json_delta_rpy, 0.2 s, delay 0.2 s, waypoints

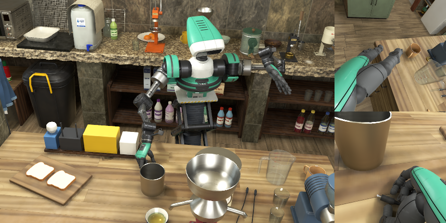R 712 -418 1, 34 29 -89, 66 -75 0, 11, tips 18 28 107, 17 65 108, 6 43 74, -10 40 66, -21 40 59. L 501 287 334, 63 -50 -59, -38 -86 34, 48, tips 69 -87 87, 34 -144 97, 5 -157 98, -23 -148 94, -49 -123 83. Base. Camera 2040 -572 1209, -83 15 -54, 16 99 3

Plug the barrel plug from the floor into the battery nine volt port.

{"right": {"position": {"x": 0.3, "y": -0.1, "z": -4.8}, "rotation": {"roll": 0.0, "pitch": -0.1, "yaw": 0.0}, "grip": 0.10, "thumb": {"thumb_x": -1.0, "thumb_y": 1.6, "thumb_z": -0.1}, "index": {"index_x": -0.1, "index_y": -1.6, "index_z": 0.0}, "middle": {"middle_x": 0.1, "middle_y": 0.2, "middle_z": -0.4}, "ring": {"ring_x": -0.1, "ring_y": 0.0, "ring_z": 0.0}, "little": {"little_x": -0.6, "little_y": -0.1, "little_z": 0.1}}, "left": {"position": {"x": -0.3, "y": -0.2, "z": 0.1}, "rotation": {"roll": 0.1, "pitch": 0.0, "yaw": 0.1}, "index": {"index_x": 0.4, "index_y": -2.2, "index_z": -3.2}, "little": {"little_x": -0.3, "little_y": -0.9, "little_z": -1.4}}}
